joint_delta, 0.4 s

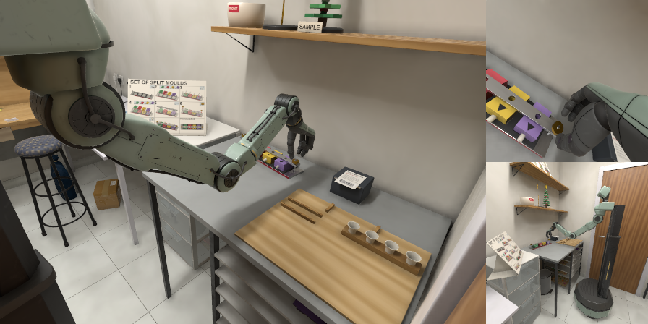R joints 9 46 75 -4 -85 6, 825 -109 105, -1 0 -100, 96 -27 -1, 37, tips 19 28 148, 31 84 150, 9 84 150, -13 48 80. Torso joints 594. Base. Camera -121 -475 594, 73 49 -48, 57 -82 3

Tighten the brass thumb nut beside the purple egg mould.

R500500492501513502501t500500500i500500500r500500500 B500500500
